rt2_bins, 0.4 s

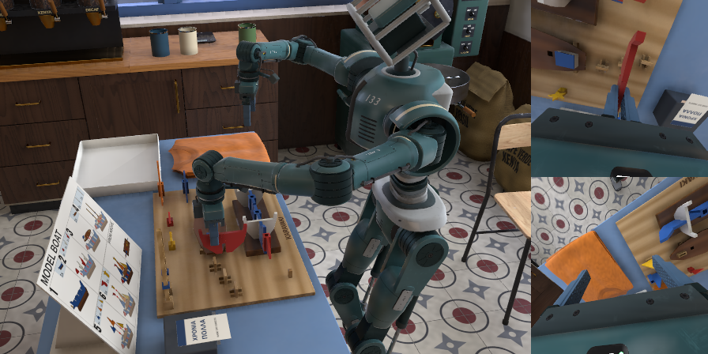R 400 -302 1115, 1 1 -100, 26 97 1, 110. L 560 208 1008, 0 0 -100, -5 100 0, 7. Base. Camera 591 1295 1809, -13 -86 -50, -99 16 -1

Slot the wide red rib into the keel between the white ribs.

0 128 128 128 128 128 128 0 100 71 147 128 128 128 254 128 128 128
